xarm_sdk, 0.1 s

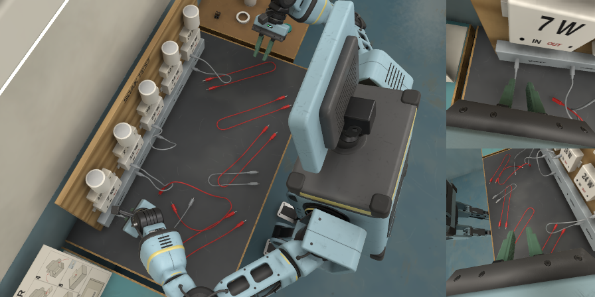R 399 -304 282, 4 63 -78, 100 -7 0, 24. L 596 345 113, 51 -7 -86, -11 -99 1, 24. Base. Camera 219 489 1446, 13 -34 -93, -92 -39 1
right.set_servo_cartesian([398.8, -303.9, 282.3, 179.8, -38.9, 86.3])
right.set_gripper_position(184)
left.set_servo_cartesian([595.8, 345.5, 113.0, 179.4, -30.8, -6.2])
left.set_gripper_position(184)
base.move(0.0, 0.0, 0.0)

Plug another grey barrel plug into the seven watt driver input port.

right.set_servo_cartesian([398.8, -304.0, 282.1, 179.8, -38.9, 86.3])
left.set_servo_cartesian([570.7, 325.1, 116.0, 179.9, -30.7, -19.5])
base.move(0.1, 0.0, 0.0)
